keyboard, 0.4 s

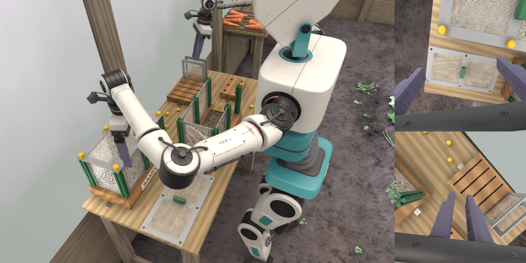R -37 752 1282, -25 97 -8, -28 1 96, 20. L -240 718 666, 0 100 0, 7 0 100, 128. Base. Camera 1025, -3 70 71, 100 4 0

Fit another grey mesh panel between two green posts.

R> a14 f15 w102 e28
